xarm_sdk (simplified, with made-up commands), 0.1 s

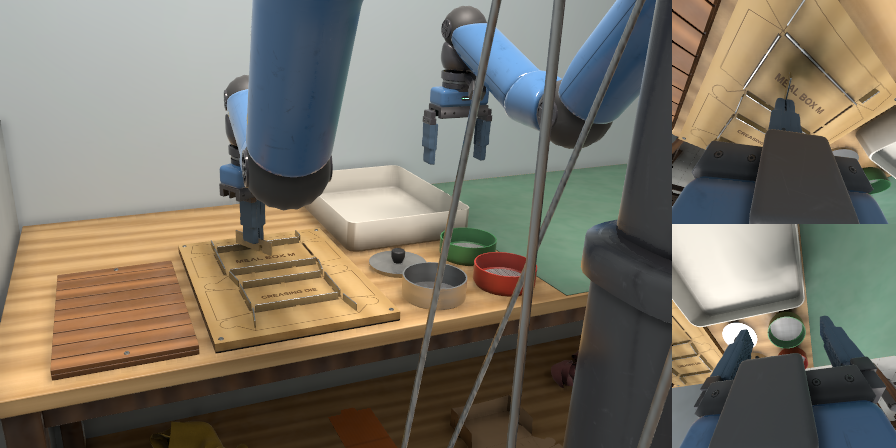R 613 -211 152, 0 0 -100, 0 -100 0, 94. L 577 178 53, 0 0 -100, 51 -86 -1, 1. Base. Camera -406 377 446, 88 -31 -35, -33 -94 1
right.set_servo_cartesian([612.6, -211.4, 152.1, 180.0, 0.0, -0.1])
right.set_gripper_position(847)
left.set_servo_cartesian([577.3, 177.6, 53.1, -179.7, 0.0, 30.3])
left.set_gripper_position(9)
base.move(0.0, 0.0, 0.0)

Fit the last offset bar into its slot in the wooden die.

right.set_servo_cartesian([612.5, -211.6, 152.1, 180.0, 0.0, -0.1])
left.set_servo_cartesian([586.7, 122.8, 52.9, -179.9, 0.0, 14.9])
left.set_gripper_position(0)
base.move(-0.1, -0.1, 0.0)
